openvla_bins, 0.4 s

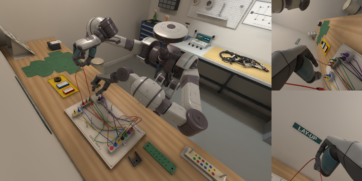R -284 -126 632, -39 85 36, -57 9 -82, 0, tips 24 51 134, 28 65 136, 9 56 78. L -264 4 807, -60 77 23, 69 64 -33, 10, tips 21 -37 153, 23 -80 155, 9 -54 93. Base. Camera 777, 11 -73 -67

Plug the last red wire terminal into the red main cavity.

131 132 128 128 128 128 0 128 128 128 128 128 128 128 128 128 151 125 104 123 130 125 20 128 128 128 128 128 128 128 128 128 128 128 128
